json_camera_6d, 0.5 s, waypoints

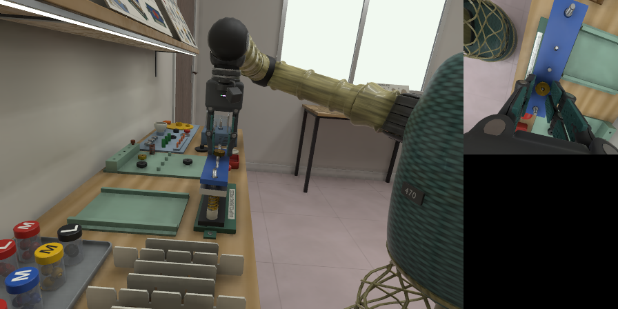R -26 -22 655, -8 95 30, -100 -8 -2, 30. Base. Camera 315, 7 -95 -30
{"arm": {"position": [-0.026, -0.022, 0.655], "rotation": [-0.006, 0.298, -0.955, -0.996, -0.082, -0.020], "gripper": 0.030}, "base": [0.000, 0.000, 0.000]}

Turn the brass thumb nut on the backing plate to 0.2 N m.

{"arm": {"position": [-0.038, -0.020, 0.650], "rotation": [-0.011, 0.299, -0.954, -0.997, -0.080, -0.014], "gripper": 0.028}, "base": [0.000, 0.000, -0.002]}
